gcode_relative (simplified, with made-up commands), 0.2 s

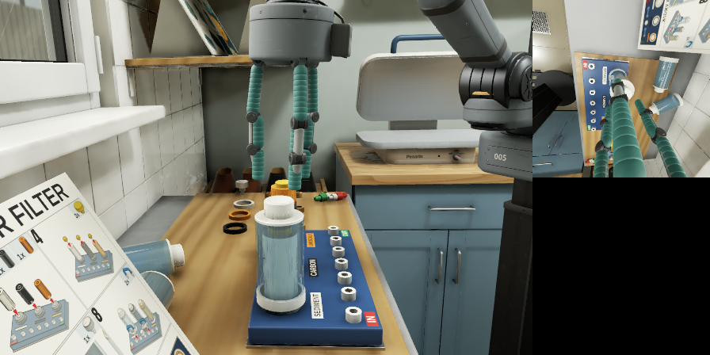R 687 13 1078, 4 -3 -100, 97 25 4, 58. Base. Camera 982 476 1207, -48 -84 -24, -86 50 -3

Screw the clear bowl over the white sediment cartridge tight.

G91 G1 X4.6 Y-10.4 Z-3.7 A1.7 B1.7 C-1.6 S58.1
